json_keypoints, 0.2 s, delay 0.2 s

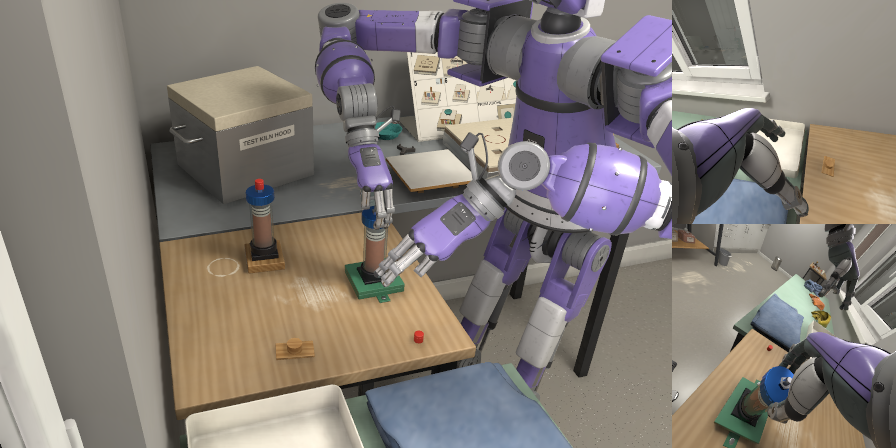R 371 -102 169, 0 -1 -100, 37 93 -1, 51, tips 15 13 124, 23 79 125, 6 79 125, -10 43 56. L 511 138 254, 9 -49 -87, -98 -18 0, 96, tips 15 9 124, 23 -103 125, 6 -103 125, -10 -40 66. Base. Camera 1072 714 818, -50 -68 -53, -81 59 0
{"right": {"points": [371.4, -100.9, 288.6, 357.9, -134.8, 168.9, 384.4, -68.4, 168.4], "thumb": [14.6, 12.8, 124.2], "index": [23.5, 79.4, 125.1], "middle": [5.9, 79.0, 125.2], "ring": [-10.0, 42.6, 56.0]}, "left": {"points": [499.8, 197.1, 358.2, 453.6, 128.2, 253.8, 567.8, 148.8, 254.2], "thumb": [15.4, 9.1, 124.0], "index": [23.3, -102.6, 125.3], "middle": [6.0, -102.6, 125.5], "ring": [-10.0, -40.0, 65.6]}, "base": [0.0, 0.0, 0.000]}

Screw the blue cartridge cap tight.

{"right": {"points": [371.2, -101.7, 287.5, 345.5, -115.0, 167.6, 395.9, -88.5, 167.4], "thumb": [15.8, 27.8, 122.4], "index": [22.6, 72.0, 124.4], "middle": [5.9, 71.9, 123.9], "ring": [-9.9, 42.5, 56.0]}, "left": {"points": [499.7, 197.1, 358.2, 453.7, 128.3, 253.8, 567.6, 148.9, 254.3], "thumb": [15.4, 9.3, 124.6], "index": [23.2, -102.7, 125.7], "middle": [6.0, -102.8, 125.5], "ring": [-10.4, -40.2, 65.2]}}
